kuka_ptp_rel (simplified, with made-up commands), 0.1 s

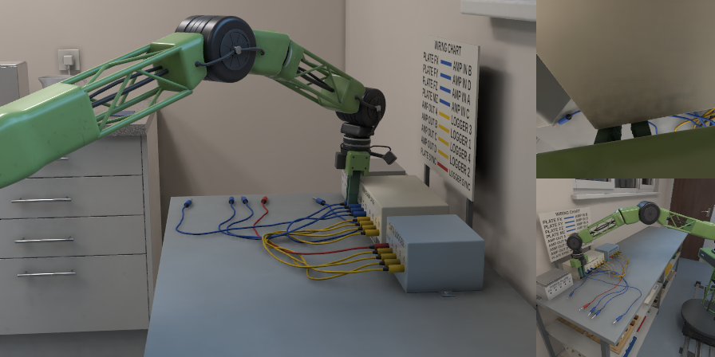R joints -7 69 46 3 68 40, 1131 142 30, -7 4 -100, -56 -83 0, 13. Torso joints 658. Base. Camera -198 -1272 538, 59 77 -22, 79 -61 -1

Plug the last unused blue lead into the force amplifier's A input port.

PTP_REL {A1 -0.05, A2 -0.16, A3 0.32, A4 -0.01, A5 -0.18, A6 0.05}
GRIP(0.0)
